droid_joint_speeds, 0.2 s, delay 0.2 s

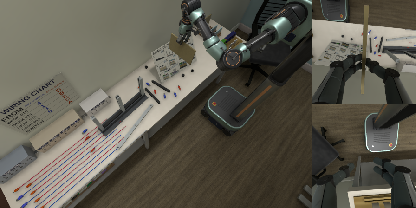R joints -49 9 120 9 -74 -85, 130 -257 84, -5 4 -100, 2 100 4, 45, tips 0 -31 145, 12 30 146, -12 30 146. L joints 23 71 98 73 -114 -80, 437 529 491, 4 2 -100, -3 100 1, 2, tips 0 10 145, 12 -9 146, -12 -9 146. Torso joints 878. Base. Camera -23 1187 1271, 32 -30 -90, -69 -72 0

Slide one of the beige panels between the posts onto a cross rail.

[0.01, 0.05, -0.01, 0.04, 0.01, 0.02, 0.64, 0.000, 0.000, 0.000, 0.000, 0.000, 0.000, 0.000, 0.000, 0.000, 0.05, -0.06, 0.02, -0.05, -0.06, 0.02, 1.00, 0.000, 0.000, 0.000, 0.000, 0.000, 0.000, 0.000, 0.000, 0.000, 0.000, 0.032, 0.203, 0.00]
